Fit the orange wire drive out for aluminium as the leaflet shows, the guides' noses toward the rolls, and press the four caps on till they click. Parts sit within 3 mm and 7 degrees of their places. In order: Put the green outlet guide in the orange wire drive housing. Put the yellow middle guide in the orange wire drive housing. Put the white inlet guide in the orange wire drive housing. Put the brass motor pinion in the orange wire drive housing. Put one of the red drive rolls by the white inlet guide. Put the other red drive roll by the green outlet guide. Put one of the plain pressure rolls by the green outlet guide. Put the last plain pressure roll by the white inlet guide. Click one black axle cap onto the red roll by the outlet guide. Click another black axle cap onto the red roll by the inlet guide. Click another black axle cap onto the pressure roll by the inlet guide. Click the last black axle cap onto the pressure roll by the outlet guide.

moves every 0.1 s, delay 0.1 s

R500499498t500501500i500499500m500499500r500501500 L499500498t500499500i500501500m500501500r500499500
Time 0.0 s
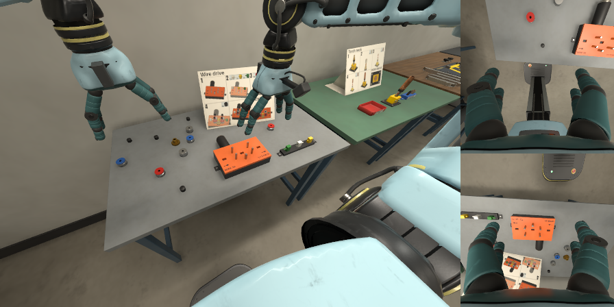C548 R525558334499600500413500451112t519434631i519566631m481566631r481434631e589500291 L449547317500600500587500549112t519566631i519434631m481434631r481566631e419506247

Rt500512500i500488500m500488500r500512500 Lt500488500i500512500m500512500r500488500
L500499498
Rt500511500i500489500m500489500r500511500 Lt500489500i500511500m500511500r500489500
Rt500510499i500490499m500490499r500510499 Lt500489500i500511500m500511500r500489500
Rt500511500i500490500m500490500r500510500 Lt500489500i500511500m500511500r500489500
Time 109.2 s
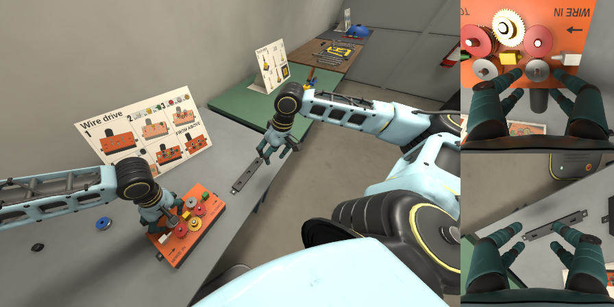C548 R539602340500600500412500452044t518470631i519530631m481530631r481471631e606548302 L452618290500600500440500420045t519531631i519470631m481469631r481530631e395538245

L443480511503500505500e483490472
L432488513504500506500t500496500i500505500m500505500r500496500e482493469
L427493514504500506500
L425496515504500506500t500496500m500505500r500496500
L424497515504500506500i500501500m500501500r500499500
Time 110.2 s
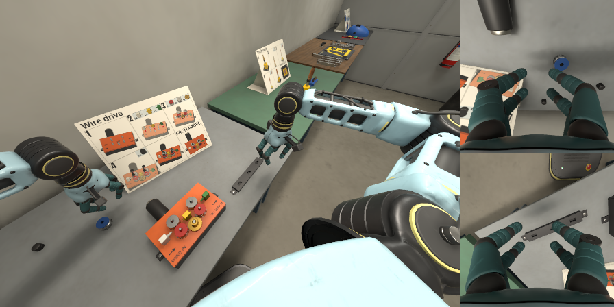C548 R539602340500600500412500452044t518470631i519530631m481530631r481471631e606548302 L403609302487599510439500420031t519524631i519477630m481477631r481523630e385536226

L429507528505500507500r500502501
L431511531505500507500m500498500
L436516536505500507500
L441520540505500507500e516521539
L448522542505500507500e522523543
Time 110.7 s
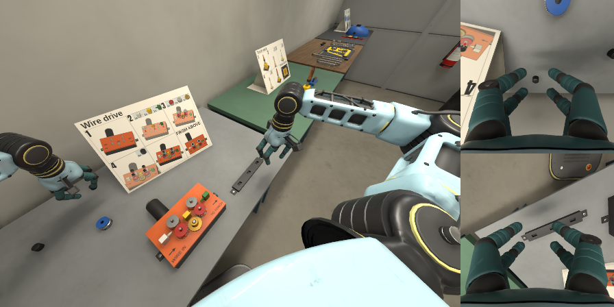C548 R539602340500600501412500452044t518470631i519530631m481530631r481471631e606548302 L375612313480597515440500420032t519524632i519476631m481476631r481524631e386540230

L455523540505500506500
L467524531504500505500
L478525521504500504500
L488523511
L494518505
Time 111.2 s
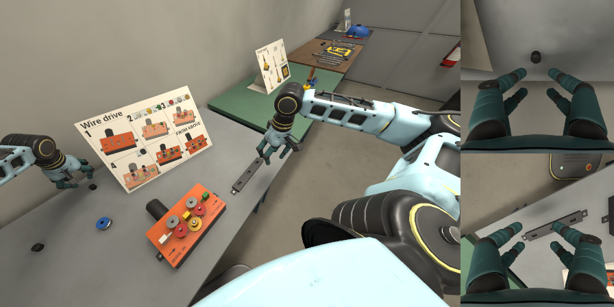C548 R539602340500600500412500452044t518470631i519530631m481530631r481471631e606548302 L358621327474595519440500420032t519524632i519476631m481476631r481524631e395550245

L498511501
L500506500
L501502499
L501501499500500501500
hold
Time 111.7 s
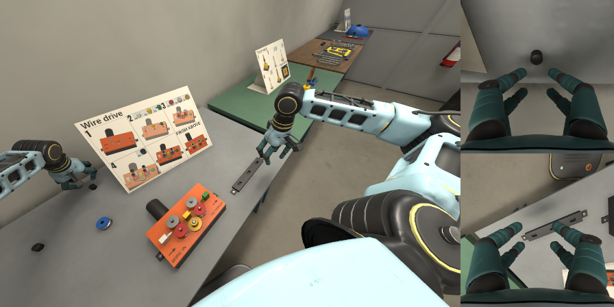C548 R539602340500600500412500452044t518470631i519530631m481530631r481471631e606548302 L356626329473594521440500420032t519524632i519476631m481476631r481524631e397554248

hold
hold
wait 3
L503507497
L504514497500500499500
L504518496
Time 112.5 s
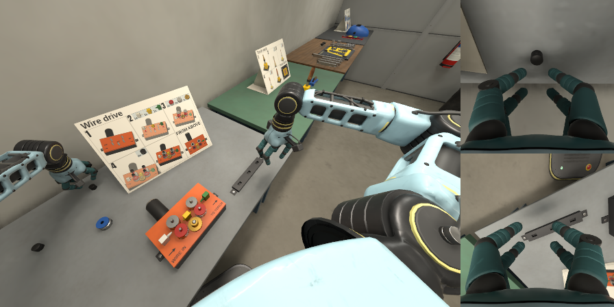C548 R539602340500600500412500452044t518470631i519530631m481530631r481471631e606548302 L356627329472594520440500420032t519524632i519476631m481476631r481524631e397554248

L503518497t500494500i500506500m500505500r500495500
L501513498
L501509498t500493500i500506500m500505500r500495500
Lt500494500i500506500m500505500r500495500
Lm500505500r500495500
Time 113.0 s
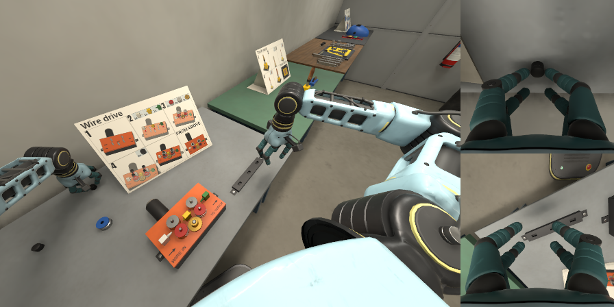C548 R539602340500600500412500452044t518470631i519530631m481530631r481471631e606548302 L357633328473594520440500420021t519518632i519481631m481480631r481520631e398558248

Lt500495498i500507498m500506498r500495498
Lt500487494i500519492m500516493r500484493
Lt500483492i500525488m500521490r500479490
Lt500487494i500521490m500514493r500486493
Lt500487495i500520491m500507497r500493497
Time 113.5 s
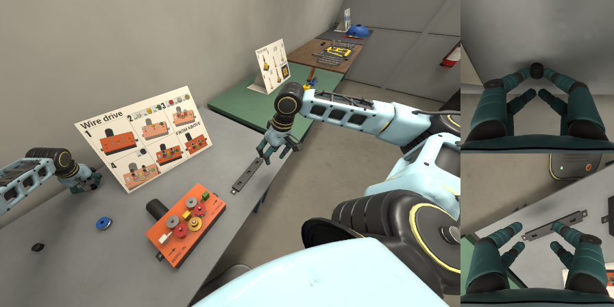C548 R539602340500600500412500452044t518470631i519530631m481530631r481471631e606548302 L357634328473594520440500420016t519515631i519483631m481494627r481506627e398558249

Lt500489496i500519492m500505498r500496498
Li500518493m500504499r500496499
hold
Lr500496499
Lt500490497i500517494m500503499r500497499
Li500516494r500498499
Lt500491497i500515494m500502499
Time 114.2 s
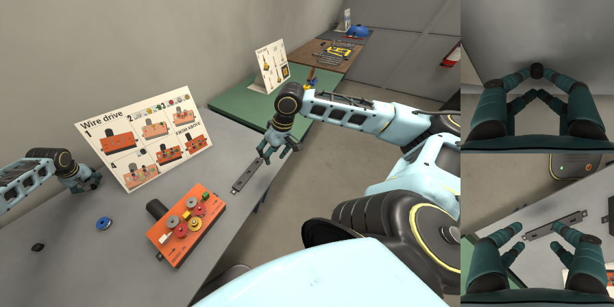C548 R539602340500600500412500452044t518470631i519530631m481530631r481471631e606548302 L357634328473594520440500420016t519515631i519483631m481494627r481507627e398558249

L500498498t500492497i500513495m500500499r500501500
L501488498t500493498i500512496m500499501
L502475496r500501501
L508461490e482470481
L517453481e476462470
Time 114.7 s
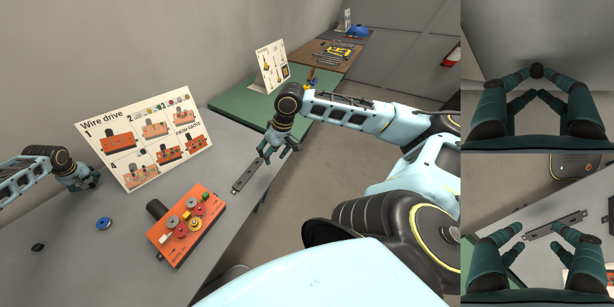C548 R539602340500600500412500452044t518470631i519530631m481530631r481471631e606548302 L357629328473594520440500420017t519516631i519483631m481492628r481508628e397556247

L529454468t500493498i500511496m500499500r500501500e472459460
L540460458t500494498i500510496m500498500r500502500e473463452
L548468452500500499500t500495498i500509497m500497500r500503500e477469451
L553473451m500497501r500503501e483474455
L558478455t500494498i500510496m500499500r500500501
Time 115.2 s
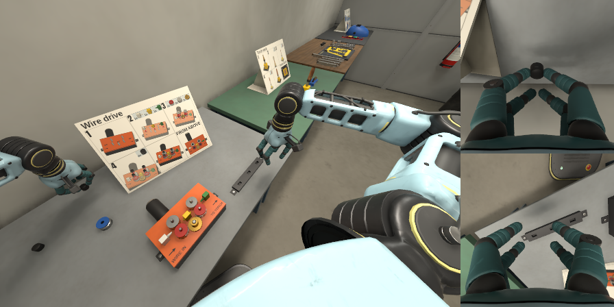C548 R539602340500600500412500452044t518470631i519530631m481530631r481471631e606548302 L370613316472594521440500420017t519516631i519483631m481490629r481510628e387542232

L564482461t500491497i500514495m500504498r500495499
L568487468t500489497i500517494m500507497r500492497
L572490474t500489496
L574493479t500490497i500516494m500503499r500497498e507489513
L575495484t500492497i500514495m500501500r500500499e510487521
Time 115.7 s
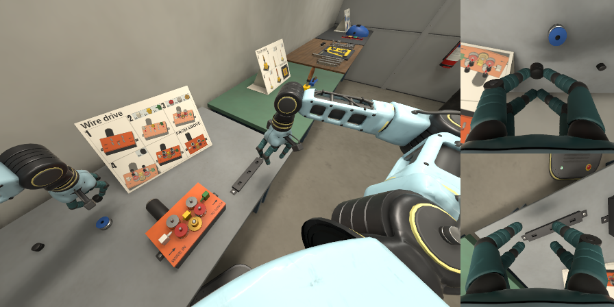C548 R539602340500600500412500452044t518470631i519530631m481530631r481471631e606548302 L396607303472594521440501420016t519515631i519483631m481493627r481507628e384535222

L576497487t500493498i500512496m500499501r500502501
L577499491t500494498i500510496m500497501r500503501
L577500493t500495498r500503501
L577502495i500509497m500497501r500503501
L577502496e535495549
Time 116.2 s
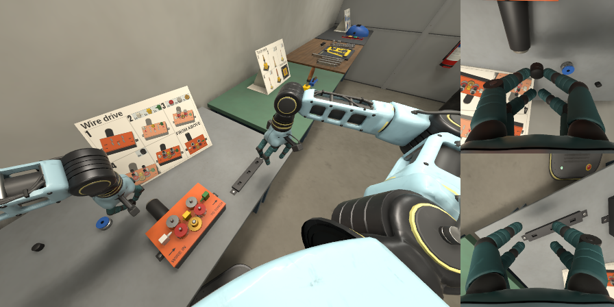C548 R539602340500600500412500452044t518470631i519530631m481530631r481471631e606548302 L425606299472594521440500420017t519516631i519483631m481491628r481510628e389531233

L577503497t500492497i500512495m500502499r500498499
L576503497t500490497i500516494m500506498r500494498
L575503497t500489496i500517493m500507497r500493497
L570502497
L563502497t500490497i500516494m500503499r500497499
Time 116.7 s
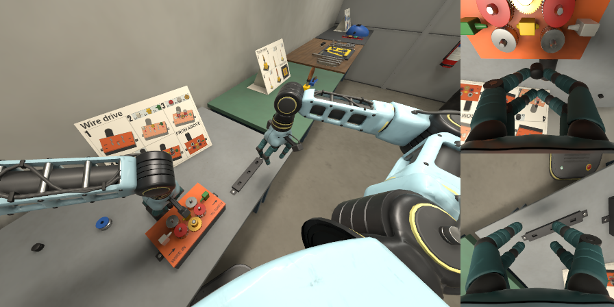C548 R539602340500600500412500452044t518470631i519530631m481530631r481471631e606548302 L455607299472594520440500420016t519516631i519483631m481494627r481507627e404530252

L552503498t500491497i500514495m500501500r500499500
L541505498t500492497
L527507498i500513496m500499500r500501500
L514508498501501500500t500493498i500512496m500499500
L506506498i500511496m500498500r500501500
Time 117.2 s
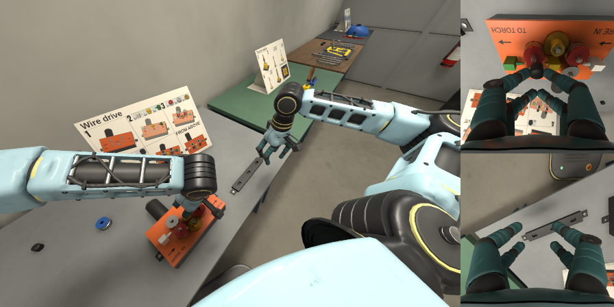C548 R539602340500600500412500452044t518470631i519530631m481530631r481471631e606548302 L472609299472594520440500420017t519516631i519483631m481493628r481508628e419533263

Lt500494498
Lt500493498i500512496
Lm500501500
Li500513496r500499500
L499500499t500492497i500513495
Le501497500
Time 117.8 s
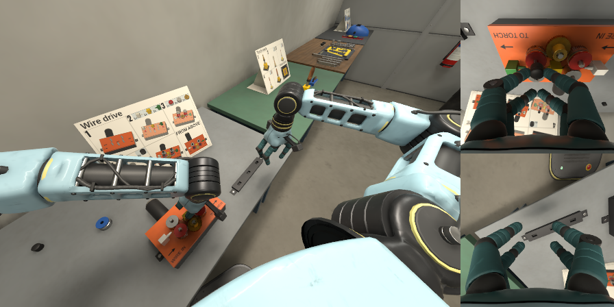C548 R539602340500600500412500452044t518470631i519530631m481530631r481471631e606548302 L474611299472594521439500420017t519516631i519483631m481492628r481508628e420534264

Lt500493498i500512496r500501500
Li500511496m500499500
Lt500494498
Li500510497m500498501r500502501
hold
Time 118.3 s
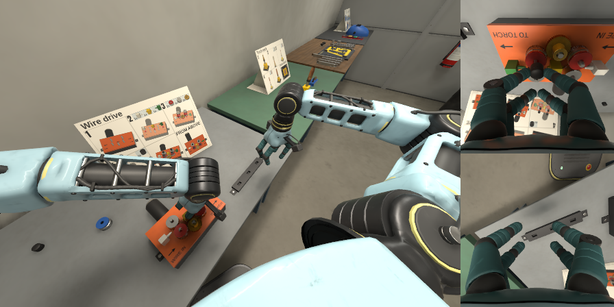C548 R539602340500600500412500452044t518470631i519530631m481530631r481471631e606548302 L473611299472594521439500420017t519516632i519483631m481492628r481509628e420533263

Li500511496m500500501r500500501
Lt500493498r500499500
hold
Lt500494498i500510497m500499500r500501500
Li500509497m500498500r500502500
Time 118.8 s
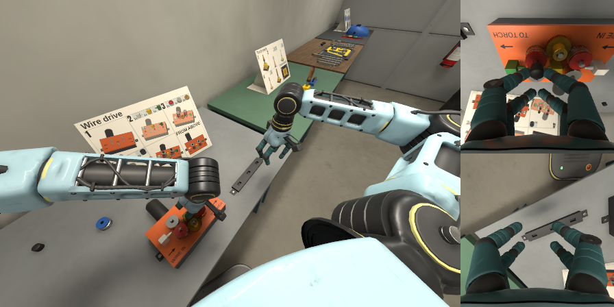C548 R539602340500600500412500452044t518470631i519530631m481530631r481471631e606548302 L473611299472594521439500420017t519516631i519483631m481491629r481509629e420533263

Lt500495498i500508497m500497500r500503500
Lr500503501
Lt500494498i500510497m500501500r500499500
L500500500t500491497i500514494m500505498r500495498
L500501501t500489496i500518493m500508496r500491496
L500502501i500517493m500507497r500493497
L500503500t500490497i500516494m500504499r500497499
L500505499t500491497m500502500
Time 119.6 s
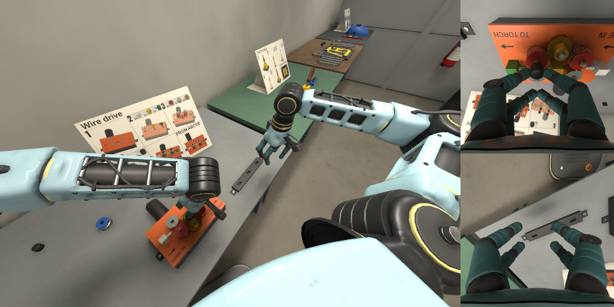C548 R539602340500600500412500452044t518470631i519530631m481530631r481471631e606548302 L473611299472594521439500420016t519516631i519483631m481493627r481507627e421534264

L500506498t500489496i500518493m500504498r500496498
L500506498t500483493i500526488m500512494r500488494
L500506498i500527487m500513493r500487493
L499506498t500482492m500513493r500487493
L499507498
